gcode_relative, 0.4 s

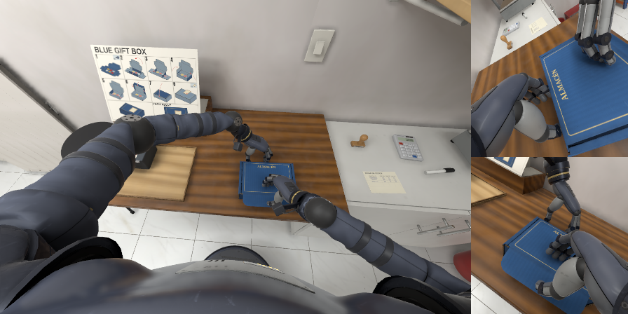R 369 -81 935, 3 35 -94, 97 23 12, 52, tips 15 13 124, 21 80 125, 4 80 125, -12 82 122, -27 82 110. L 522 -39 902, -17 -2 -99, -13 99 0, 52, tips 15 -14 124, 21 -80 126, 4 -80 126, -12 -81 122, -28 -83 109. Base. Head 7 57. Camera 118 8 1545, 54 6 -84, 11 -99 0

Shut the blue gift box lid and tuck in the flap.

T1 G91 G1 X-4.5 Y-1.4 Z10.4 A2.8 B-12.6 C-0.3 S29.0
T1 M100 (thumb) 1.0 14.1 -1.2
T1 M100 (index) 0.0 -9.1 -1.0
T1 M100 (middle) 0.0 -4.7 -0.6
T1 M100 (ring) 0.7 0.8 -0.8
T1 M100 (little) 0.1 -1.9 0.0
T2 G91 G1 X0.0 Y0.0 Z0.0 A0.0 B0.0 C0.0 S51.8
T2 M100 (index) -0.5 1.1 -0.8
